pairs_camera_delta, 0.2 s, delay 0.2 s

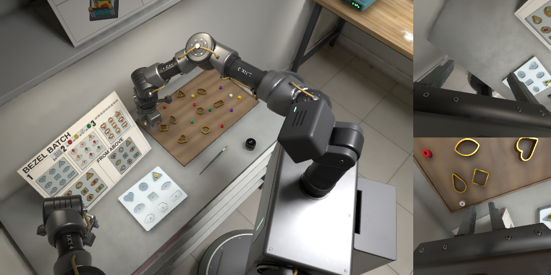R -229 -51 1420, -4 52 85, 61 69 -39, 27. L -366 324 1044, -4 52 86, 27 -82 51, 110. Base. Camera 1267, 4 -52 -86

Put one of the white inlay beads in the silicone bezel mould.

R: position x=-32 y=-23 z=+44 rotation rx=+0.7 ry=-1.3 rz=-2.1 | L: position x=+0 y=+0 z=+0 | base forward=+0 left=+0 turn_left=+0.0
